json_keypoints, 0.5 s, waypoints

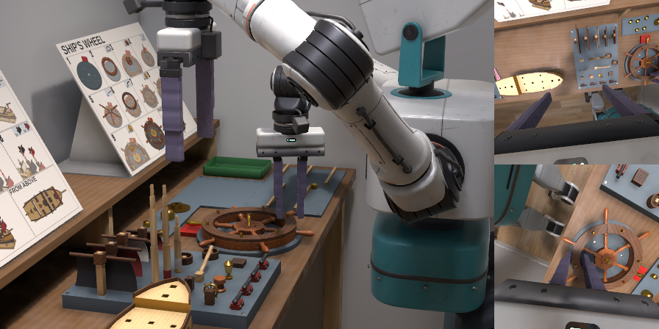R 317 -115 48, 0 0 -100, 96 29 0, 30. L 380 290 289, 0 0 -100, 0 -100 0, 128. Base. Camera 0 1392 584, 25 -93 -27, -97 -26 -1
{"right": {"points": [317.5, -114.6, 168.5, 293.4, -121.8, 48.6, 340.8, -107.3, 48.4]}, "left": {"points": [379.9, 290.0, 409.4, 380.0, 215.9, 289.5, 379.8, 363.9, 289.3]}, "base": [0.0, 0.0, 0.000]}

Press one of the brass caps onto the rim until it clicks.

{"right": {"points": [375.0, -107.2, 193.6, 361.0, -125.2, 73.8, 382.6, -87.3, 73.5]}, "left": {"points": [380.1, 290.0, 409.2, 380.2, 215.8, 289.3, 380.0, 363.8, 289.2]}}
